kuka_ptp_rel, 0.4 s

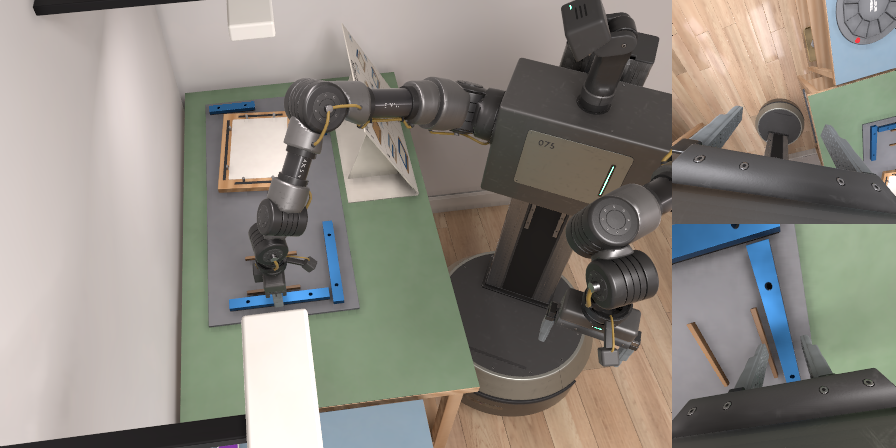R joints -55 139 8 88 -34 28 11, 519 -537 833, -1 0 -100, 86 51 -1, 46. L joints 138 -9 -139 56 -77 69 141, 581 88 1160, 0 0 -100, 0 -100 0, 110. Torso joints 642. Base. Camera 1184 -72 2166, -54 -25 -80, -39 92 -2

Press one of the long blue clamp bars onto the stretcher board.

R: PTP_REL {A1 -0.41, A2 -0.02, A3 0.04, A4 -0.32, A5 0.22, A6 0.02, A7 -0.05}
L: PTP_REL {A1 -0.02, A2 -0.19, A3 -0.22, A4 -0.17, A5 0.07, A6 0.22, A7 -0.03}
